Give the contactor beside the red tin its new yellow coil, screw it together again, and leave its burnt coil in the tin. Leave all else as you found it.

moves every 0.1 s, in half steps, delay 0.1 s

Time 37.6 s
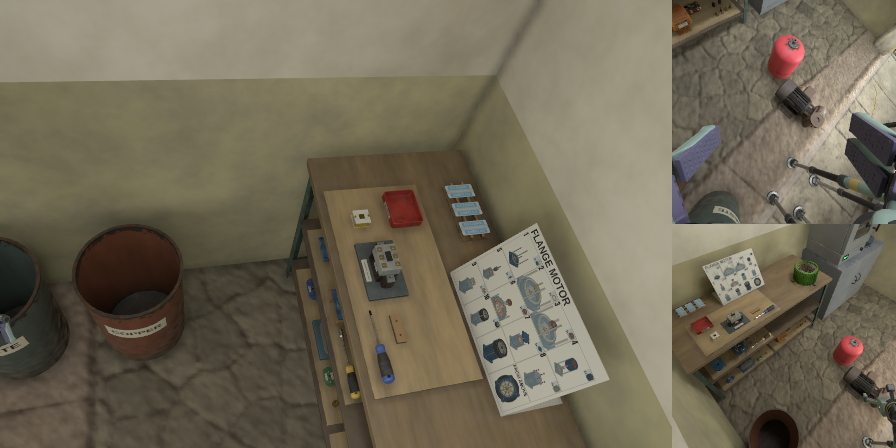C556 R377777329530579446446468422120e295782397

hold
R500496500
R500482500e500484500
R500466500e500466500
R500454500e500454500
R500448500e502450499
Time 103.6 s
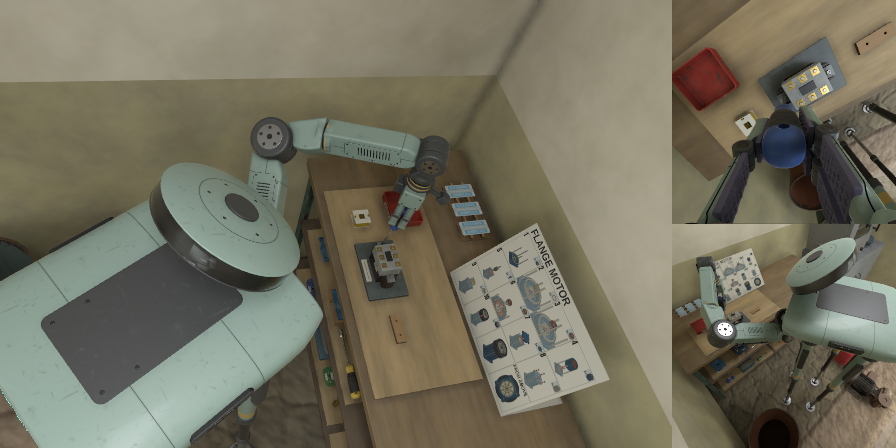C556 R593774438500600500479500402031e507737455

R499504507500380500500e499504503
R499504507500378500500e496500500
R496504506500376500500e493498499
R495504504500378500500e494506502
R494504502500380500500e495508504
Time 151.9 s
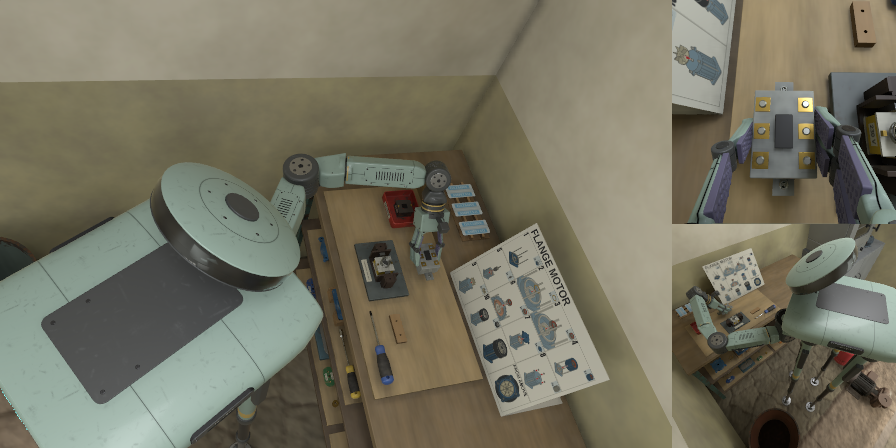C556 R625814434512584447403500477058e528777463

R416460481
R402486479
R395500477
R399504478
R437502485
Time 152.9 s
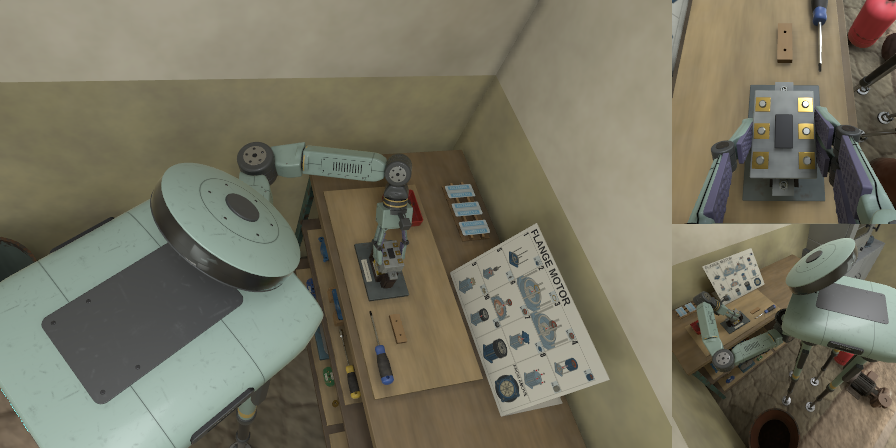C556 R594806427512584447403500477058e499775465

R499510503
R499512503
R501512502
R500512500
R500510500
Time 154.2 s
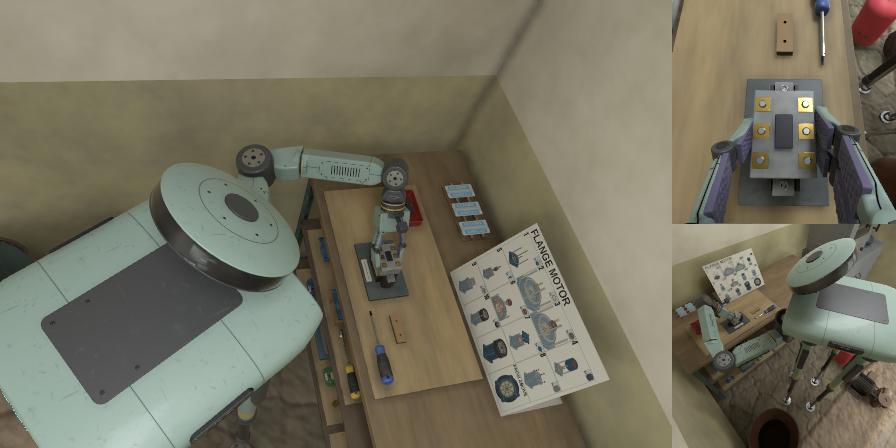C556 R594810427512584447403500477058e498777465

hold
R500508500500500500512
hold
hold
hold
hold
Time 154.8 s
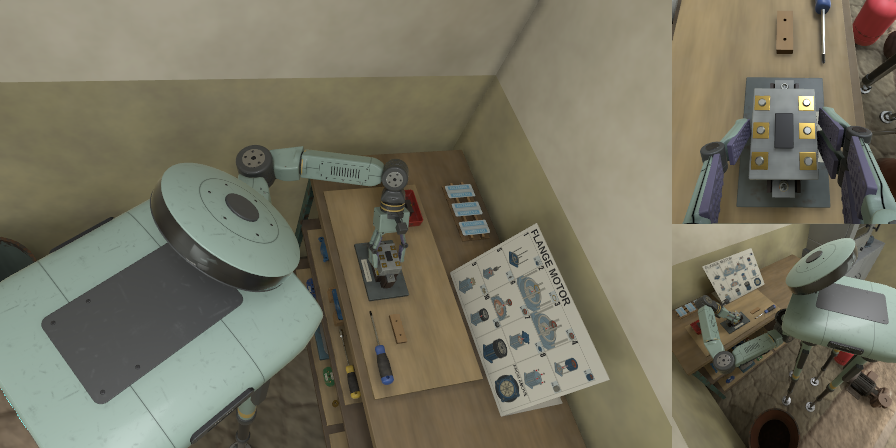C556 R594812427512584447403500477070e498778465

hold
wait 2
R500480500
R500460500
R500444500
R499440492503500501482
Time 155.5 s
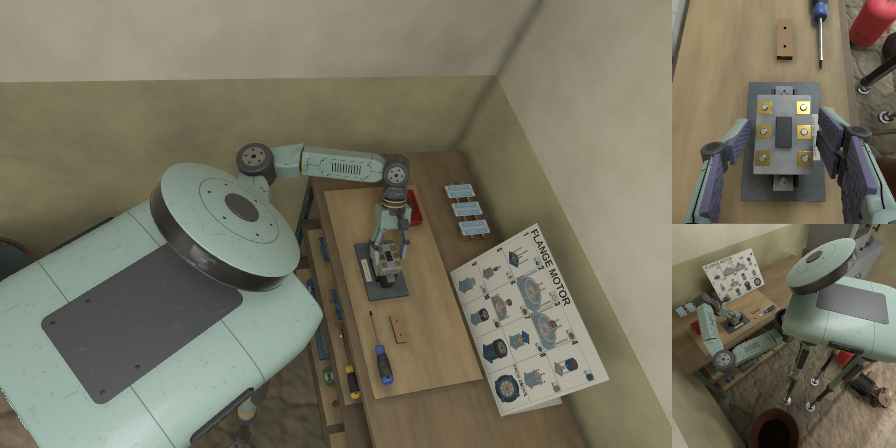C556 R594806427512584447403500477070e499776465

R498460455514500503500
R500484418527500506500
R502494397534500507500
R500496398534500507500e554408479
R499500396534500507500e569410473
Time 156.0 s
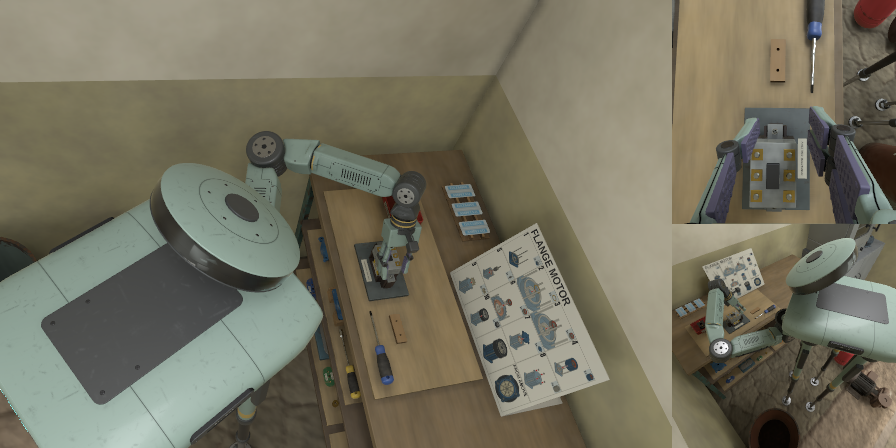C556 R594798409508593465403500477052e505761463

R499502400534500507500e593446474
R500506398534502507500e618474472
R501512400534502507500e633484461
R501516400534500507500e646492445
R500520402531500506500e641490427
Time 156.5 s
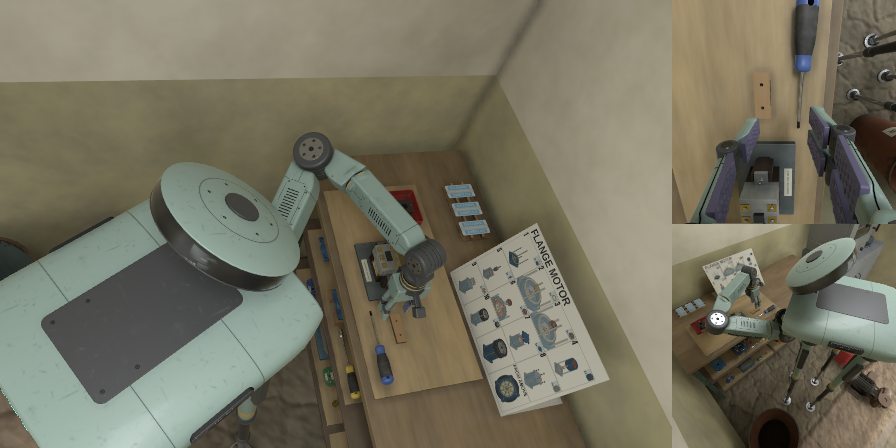C556 R594800382501600497402500478052e533746455

R500524402534500507500e637476403
R501528400534500507500e634486387
R500528398534500507500e625492371
R499526405531500506500
R498516440519500503500
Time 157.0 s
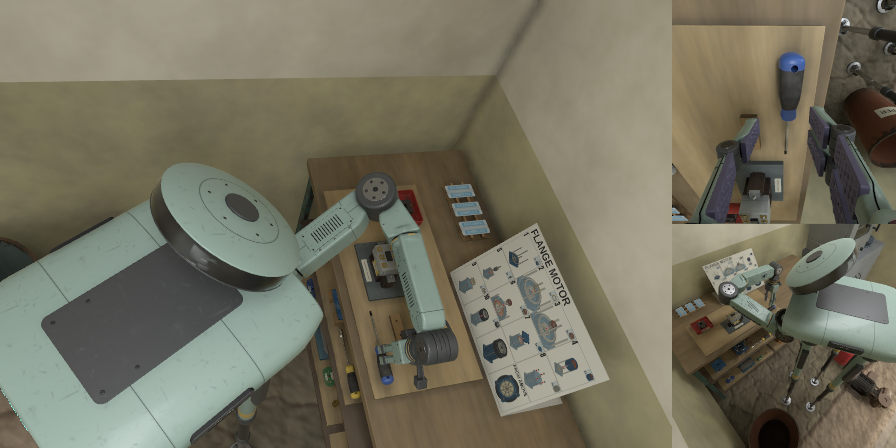C556 R594807355494596529402500478052e569743428

R500506478
hold
hold
R496540510489504500500
R492578521481508497500
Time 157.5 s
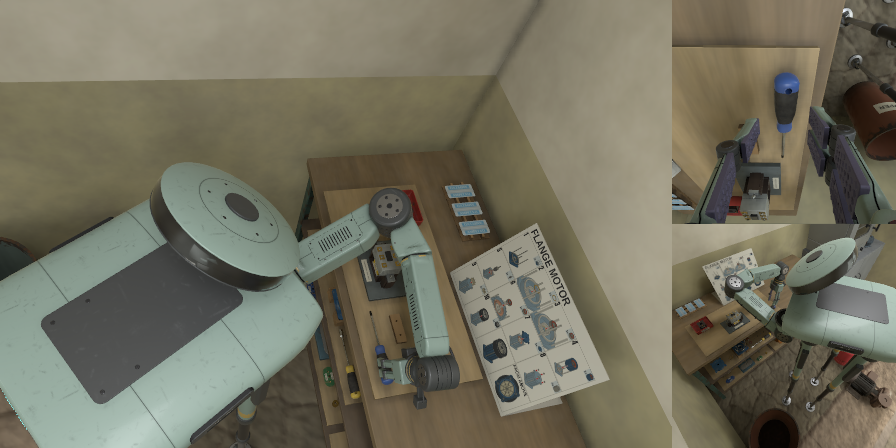C556 R594809350493594533402501478052e576741417

R492580523486506497500
R495556515
R499530507
hold
R500500500
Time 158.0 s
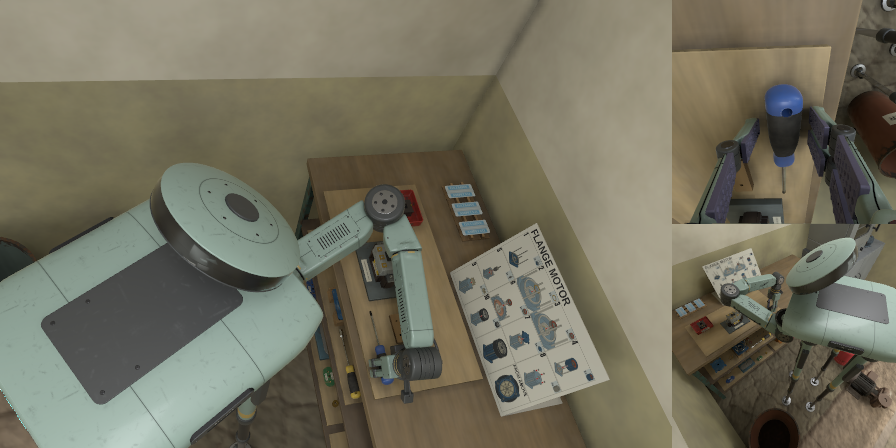C556 R593825354495597526402500482052e575750425

R500500500500500500478
R500500500
hold
hold
hold
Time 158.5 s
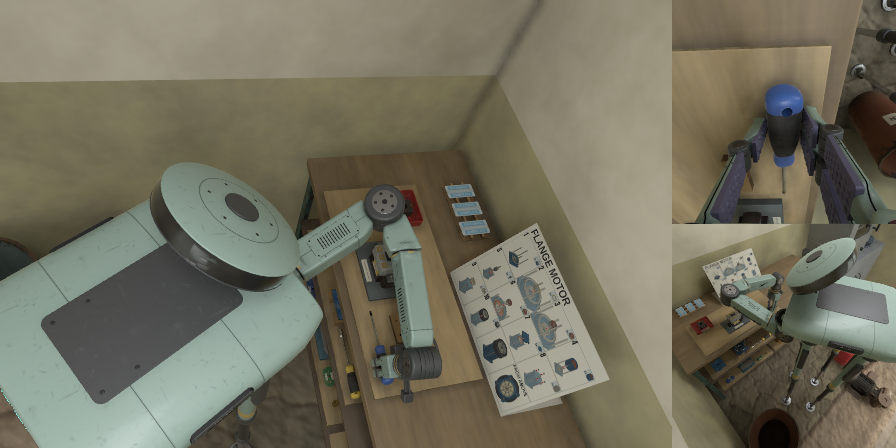C556 R593825354495597526402500482033e575750426

hold
hold
R500500500500500500495
hold
hold
hold
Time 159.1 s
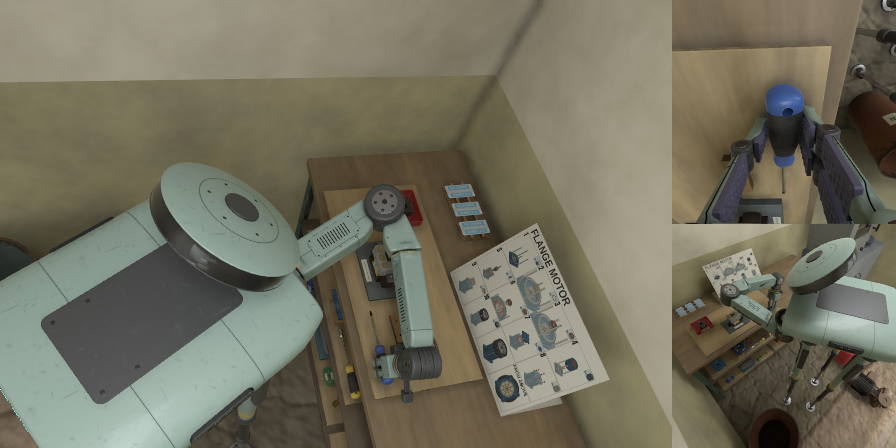C556 R593825354495597525402500481033e575750426

hold
R501472508483500496500
R503446516467498494500
R505446526465498493500
R508458529467498494500
R512462534467498494500
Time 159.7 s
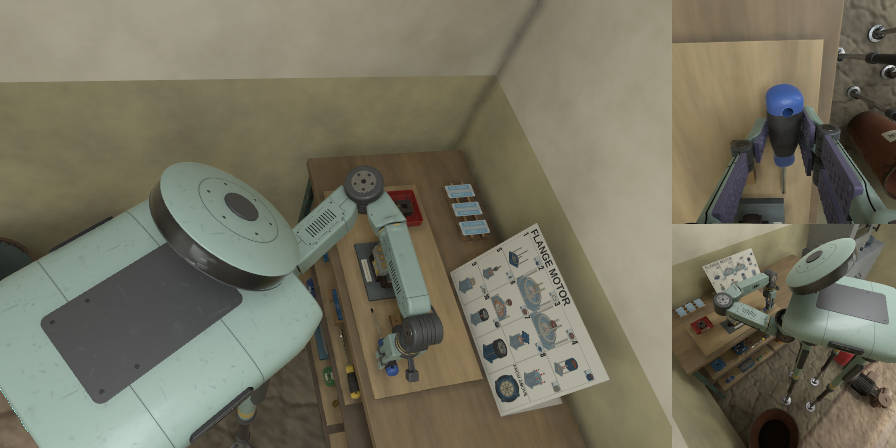C556 R594815358500600504402500481033e564752438

R512464538466498493500
R513464540465498493500
R513464540467498494500
R507474536474498496500
R500482535485498495500
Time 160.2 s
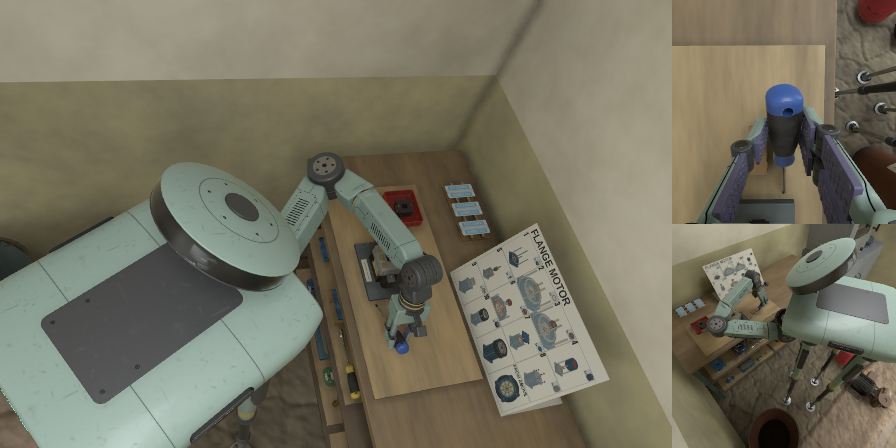C556 R597805369506596473402500479033e544766456

R492470543500500500500
R489456550514500503500
R485454561523500508500
R485456567525498507500
R484466570525498507500
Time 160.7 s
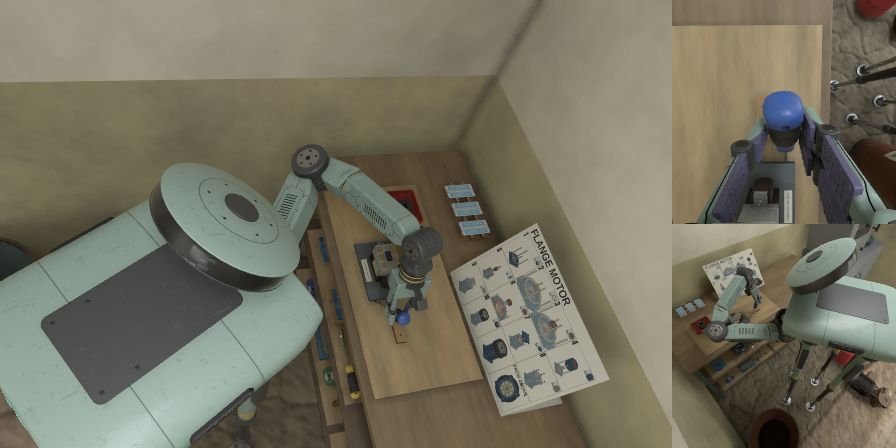C556 R594795382505597478402500479032e534764459

R484474574525500507500e465444495
R484482581528502505500e454436494
R484492576526500504490e459454496
R491502550517500504500
R497506519
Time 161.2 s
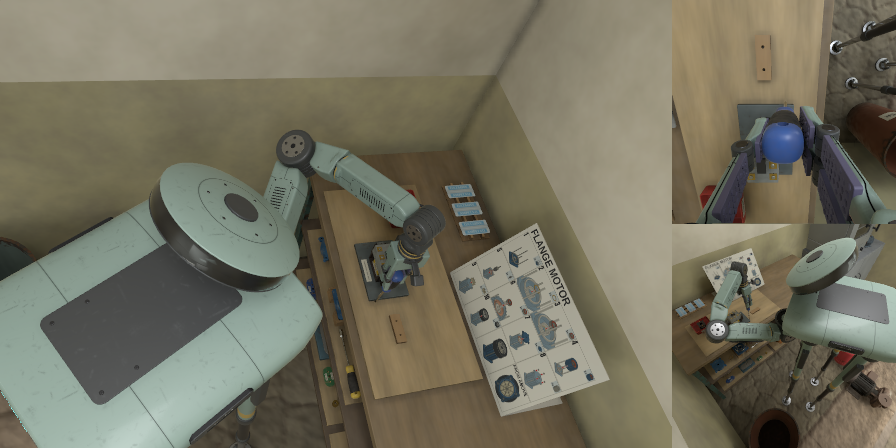C556 R590788401501600497402500478032e524751459

hold
hold
hold
R505484496
R508464492504492500500
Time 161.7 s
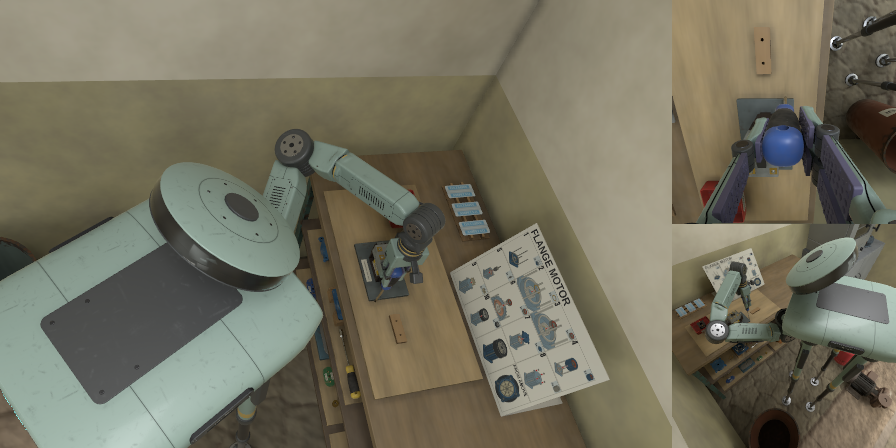C556 R590788401500600498402500479031e523750459

R507462497503458501500
R508474508500420500500
R508480514500400500500
R509482516500396500500e486470487
R508482514500402500500e502502499
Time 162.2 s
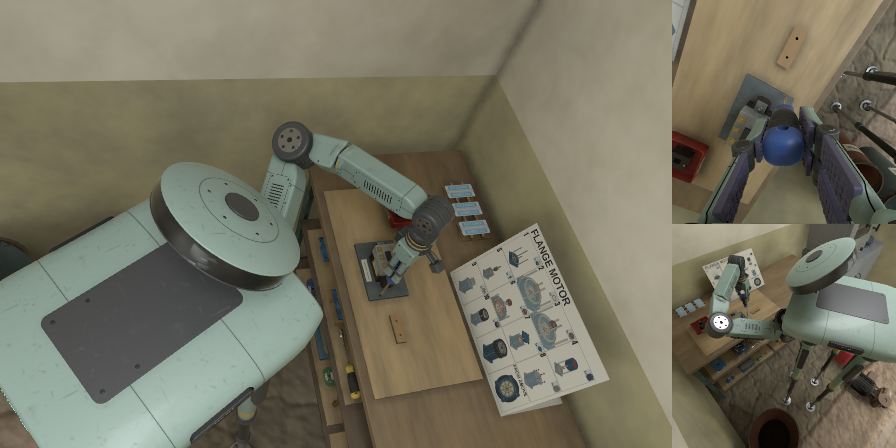C556 R592780403500600500432500426031e520738454

R506482515500402500500e499498498
R504482514500398500500e497492497
R504482514502398499500e497492497
R505482513500400500500e498492496
R504482514500400500500e498494496
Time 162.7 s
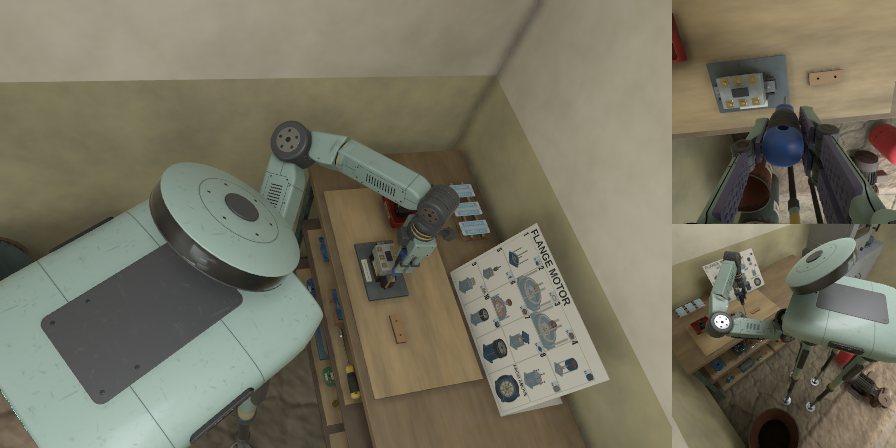C556 R594775407500600500520500402031e520737453

R503482512500400500500e498494496
R503482512500400500500e495488493
R503484512500400500500e498492496
R504488514500398500500e502500499
R504494516500398500500e497496497
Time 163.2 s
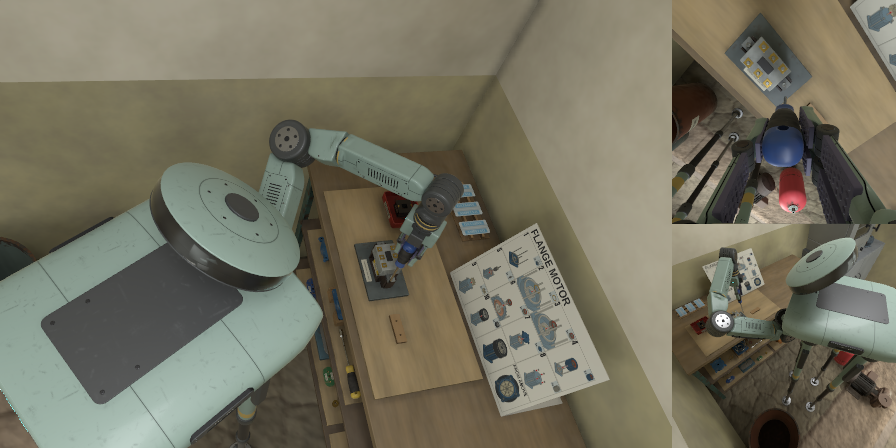C556 R595770410500600500591500458031e519734452

R507498517500396500500e497498499
R507500517500398500500e494490496
R507502517500404500500e497496499
R504500509500442500500e503506503
R502500504500478500500
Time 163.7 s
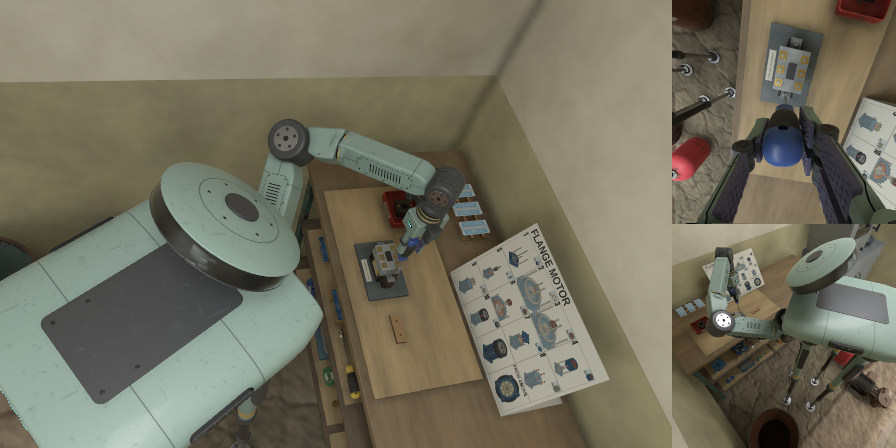C556 R596770414500600500591500541031e518733452

hold
hold
R499504498
R497510497
R497514499
R500512500500506500500
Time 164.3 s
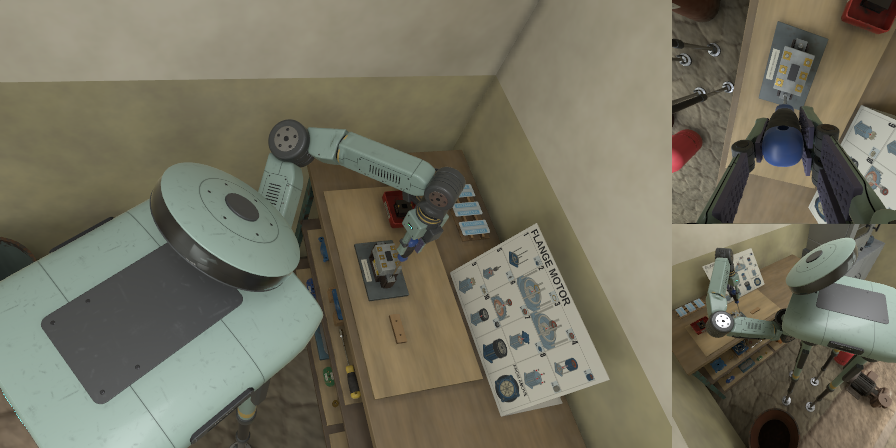C556 R596771414500600500587500549031e518735453

R501508502500544500500
R503504501500584500500
R503502503498602501500e533554521
R503502503498608501500e521534513
R503504503498610501500e509516505
